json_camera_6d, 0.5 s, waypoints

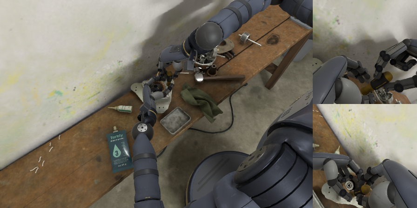R 47 -105 759, 3 53 84, -91 -34 24, 14, tips 15 31 124, 24 60 125, 6 61 125, -10 43 56, -22 41 51. L 39 -82 797, 77 -51 38, 64 64 -42, 29, tips 15 -25 124, 24 -68 125, 6 -69 126, -10 -41 66, -22 -40 59. Base. Camera 783, -3 -53 -85
{"right": {"position": [0.047, -0.105, 0.759], "rotation": [-0.418, 0.774, -0.477, -0.908, -0.340, 0.245], "gripper": 0.014, "thumb": [0.015, 0.031, 0.124], "index": [0.024, 0.060, 0.125], "middle": [0.006, 0.061, 0.125], "ring": [-0.010, 0.043, 0.056], "little": [-0.022, 0.041, 0.051]}, "left": {"position": [0.039, -0.082, 0.797], "rotation": [0.027, -0.568, -0.822, 0.637, 0.644, -0.424], "gripper": 0.029, "thumb": [0.015, -0.025, 0.124], "index": [0.024, -0.068, 0.125], "middle": [0.006, -0.069, 0.126], "ring": [-0.010, -0.041, 0.066], "little": [-0.022, -0.040, 0.059]}, "base": [0.000, 0.000, 0.000]}

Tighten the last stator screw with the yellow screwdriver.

{"right": {"position": [0.043, -0.103, 0.760], "rotation": [-0.994, 0.103, -0.028, -0.102, -0.843, 0.528], "gripper": 0.000, "thumb": [0.016, 0.041, 0.121], "index": [0.023, 0.055, 0.123], "middle": [0.006, 0.056, 0.123], "ring": [-0.010, 0.042, 0.057], "little": [-0.021, 0.041, 0.051]}, "left": {"position": [0.039, -0.082, 0.796], "rotation": [0.027, -0.570, -0.821, 0.636, 0.644, -0.425], "gripper": 0.029, "thumb": [0.015, -0.024, 0.124], "index": [0.024, -0.068, 0.125], "middle": [0.006, -0.069, 0.126], "ring": [-0.010, -0.041, 0.065], "little": [-0.022, -0.040, 0.059]}, "base": [0.000, 0.000, 0.000]}
